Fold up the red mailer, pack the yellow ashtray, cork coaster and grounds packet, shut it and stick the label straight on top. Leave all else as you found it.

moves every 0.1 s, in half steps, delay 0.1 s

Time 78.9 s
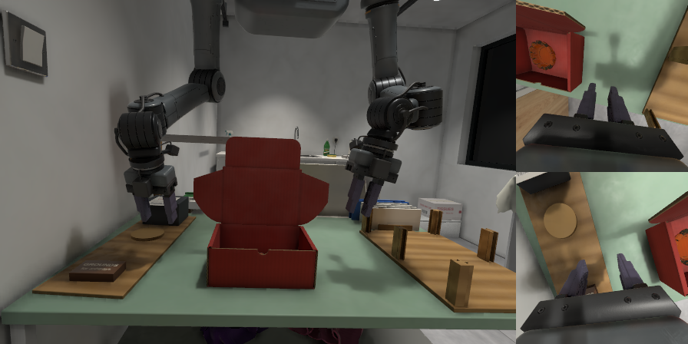C507 R440552407504594533599499490069e456461465 L556539393479598503598521501025e596462463

R449536584500488502500
R451536585500488502500
R451536587500488500500e453480543
R451536587500488500500
R452534579500490500500
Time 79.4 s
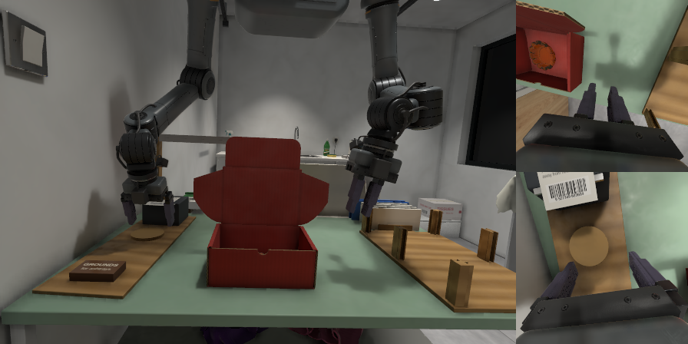C507 R426563430499594534600500501094e444456478 L556539393479598503598521501025e596462463

R470522550500494500500
hold
hold
hold
hold
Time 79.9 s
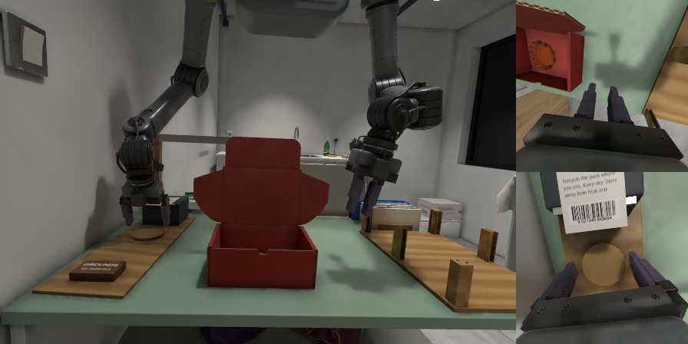C507 R422565436498594534600500504094e441454480 L556539393479598503598521501025e596462463

R498516498
R498530498
R498530498
R498524500
R498514500
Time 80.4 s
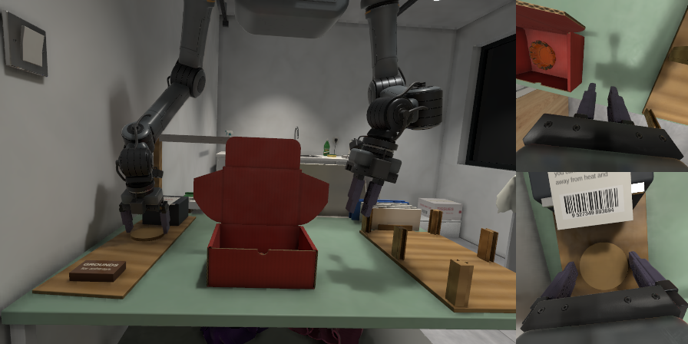C507 R422571436499594534600500504094e439456476 L556539393479598503598521501025e596462463

hold
hold
R502500500500500500497
hold
R500500500500500500497
hold
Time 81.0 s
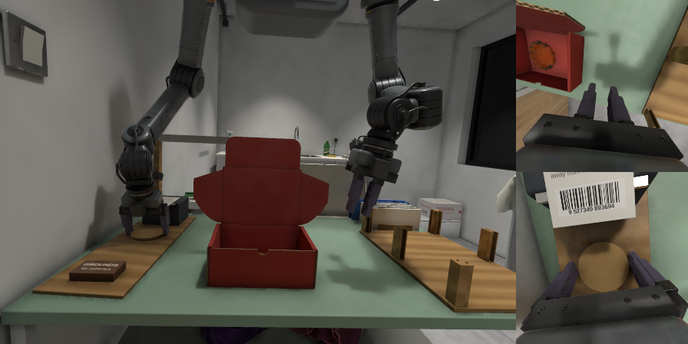C507 R422572436499594534600500504092e439456476 L556539393479598503598521501025e596462463

R500500500500500500497
R500500500500500500497
R500500500500500500497
hold
R500500500500500500497
R500500500500500500497
R500500500500500500497
R500500500500500500497
R500500500500500500497
R500494500500500500497
R504462494500500500497
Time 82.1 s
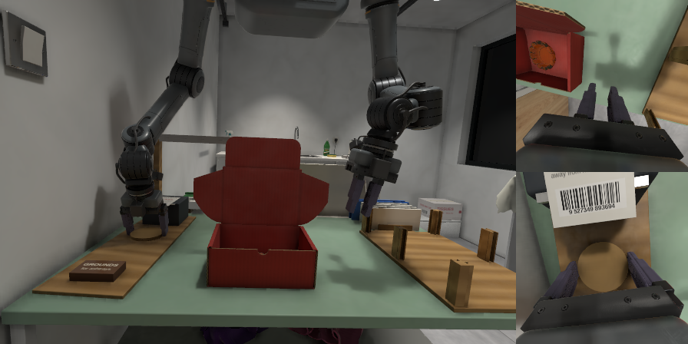C507 R422572436499594534600500504088e439456476 L556539393479598503598521501025e596462463

R509430487500500500497
R521432461500506500500
R535452436500510500500
R547468415500512500500
R549474413502512500497
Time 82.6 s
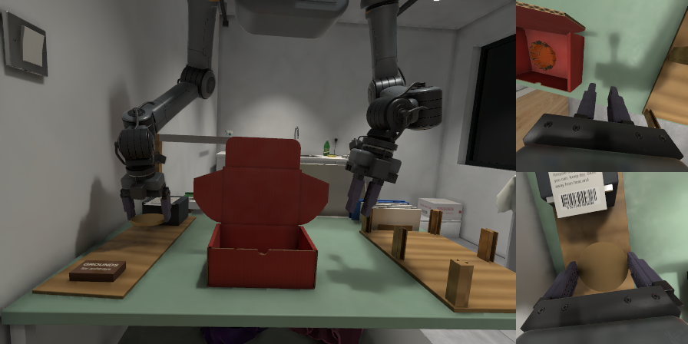C507 R429557423501594533600500498088e449458476 L556539393479598503598521501025e596462463

R551474414502512500497
R551474414500512500497
R553476416500512500497
R554478422500510500497
R563482437500506500497
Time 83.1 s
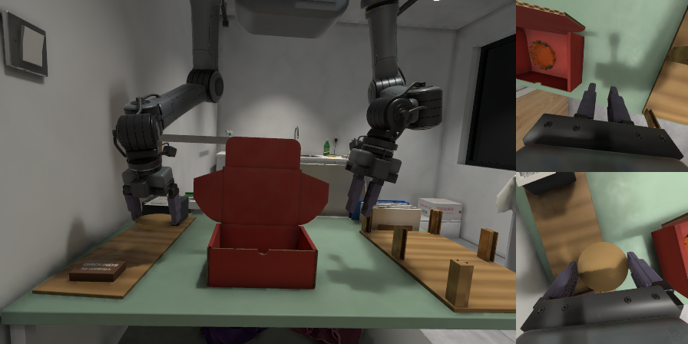C507 R444550400504594533599500487088e457463461 L556539393479598503598521501025e596462463

R572486453500502500497
R582492472500496500497
R589498485500492500500
R596502497500488498497
R600502502500488498497
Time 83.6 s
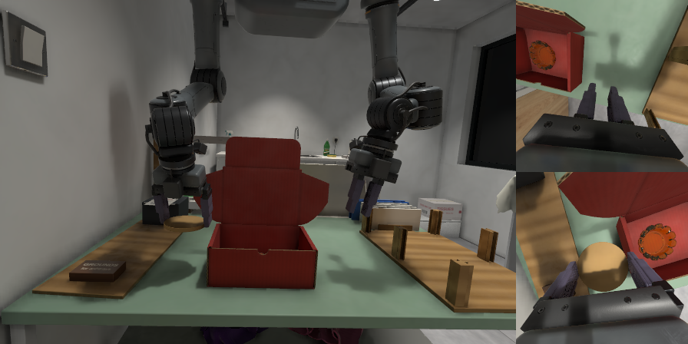C507 R467548393503594534600500492088e460463457 L556539393479598503598521501025e596462463

R602502504500488500500
R600504504498488500497
R600504504498488498497
R594502505500488498500
R558500502500492500497
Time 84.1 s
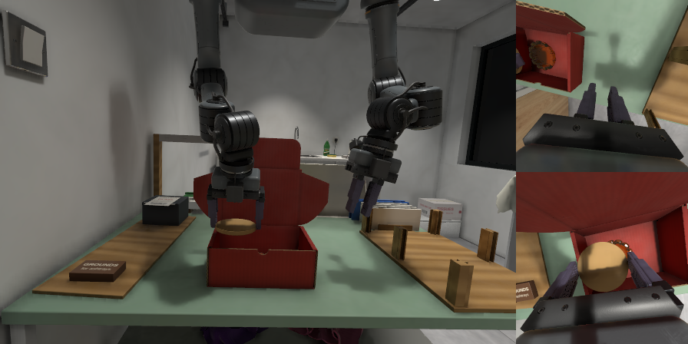C507 R495549395499594533600500503088e463464452 L556539393479598503598521501025e596462463

R518500501500498500497
hold
hold
R502532502
R500564504
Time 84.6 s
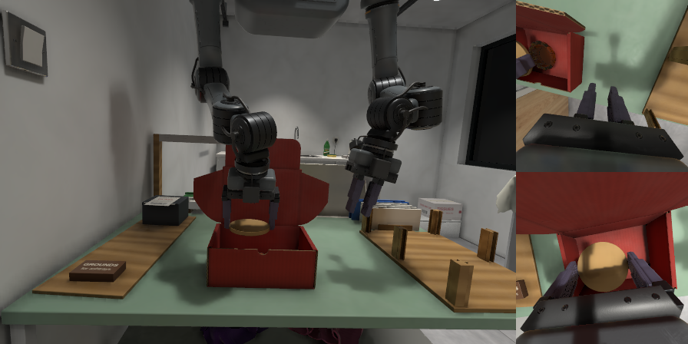C507 R497552395499594534600500504088e463464450 L556539393479598503598521501025e596462463

R498568504500500500497
R498556502500500500497
R500540502
R500526500498500500506
R500512500
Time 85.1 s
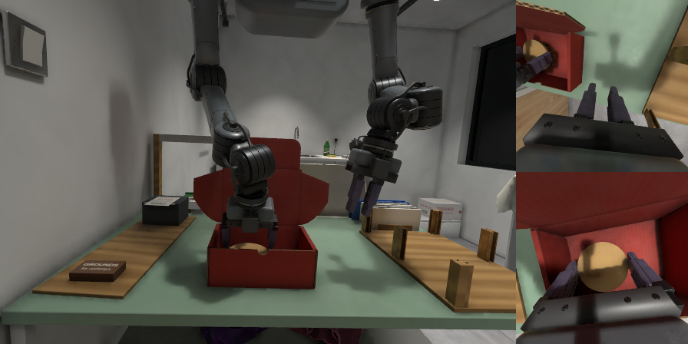C507 R497566396498594534600500504088e462464443 L556539393479598503598521501025e596462463

hold
hold
hold
hold
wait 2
R500468500
